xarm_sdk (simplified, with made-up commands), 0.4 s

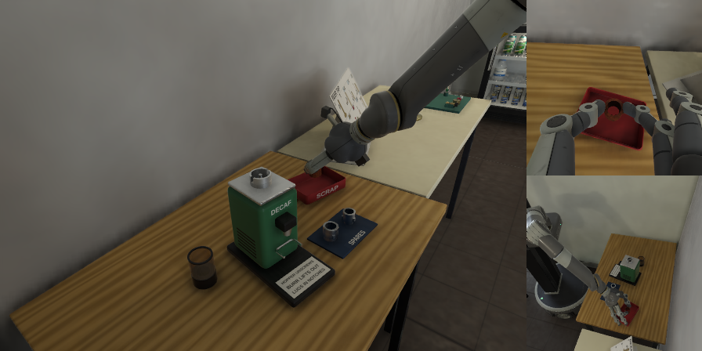R 632 -513 82, 64 -29 -71, -36 -93 5, 27, tips 0 -27 175, 30 95 176, 0 23 177, -30 96 176. Camera 420 292 544, 36 -78 -51, -92 -39 -6
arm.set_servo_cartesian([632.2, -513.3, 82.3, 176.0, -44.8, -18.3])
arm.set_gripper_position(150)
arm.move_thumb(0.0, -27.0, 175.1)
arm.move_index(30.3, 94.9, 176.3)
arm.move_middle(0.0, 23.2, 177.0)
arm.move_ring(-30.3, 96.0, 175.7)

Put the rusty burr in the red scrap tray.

arm.set_servo_cartesian([632.0, -513.3, 75.4, 175.9, -44.8, -18.4])
arm.set_gripper_position(68)
arm.move_thumb(0.0, 0.7, 163.3)
arm.move_index(30.3, 94.8, 176.4)
arm.move_middle(0.0, -16.8, 157.0)
arm.move_ring(-30.3, 95.7, 175.8)
